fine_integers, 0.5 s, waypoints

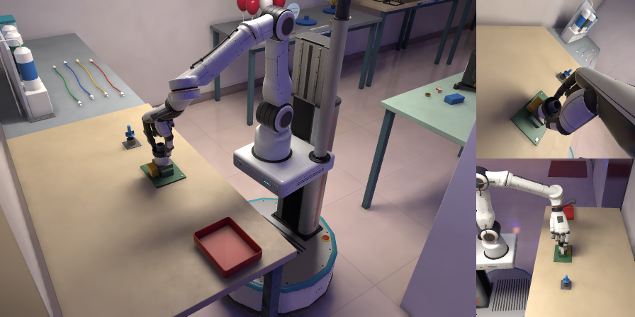R 514 -103 108, -2 1 -100, 14 -99 -1, 32, tips 22 29 176, 21 102 177, 9 63 90, -14 59 80, -31 59 73. Base. Camera 1058 938 866, -54 -62 -57, -76 65 1
51447,-10347,10772,-31243,-2216,257,3194,2193,2928,17633,2145,10224,17748,937,6281,8977,-1424,5912,8018,-3098,5930,7295,0,0,0

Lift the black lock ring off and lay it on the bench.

51248,-10399,10628,-28135,-13754,18,1745,2302,6101,16822,2522,7251,16969,938,6418,8858,-1418,6068,7890,-3074,5994,7246,-8,5,0
